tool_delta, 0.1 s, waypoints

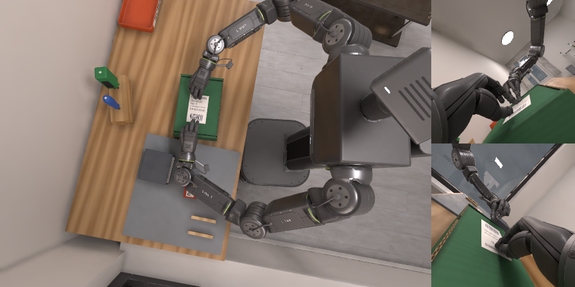R -48 960 312, -23 84 -50, -35 -55 -76, 0, tips 11 40 103, 18 39 104, 3 43 106, -11 38 102, -23 40 92. L -60 939 192, 10 58 81, -6 82 -57, 14, tips 13 -25 105, 20 -53 105, 5 -52 105, -8 -34 56, -18 -32 50. Base. Camera 1865, 2 99 13, 100 -2 0

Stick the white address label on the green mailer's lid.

R499498502500500500501t502502499i499497498m501496498r500500500l500500500 L499496493500500500499t500499500i500500500m500500500r500500500l500500500 B500500500
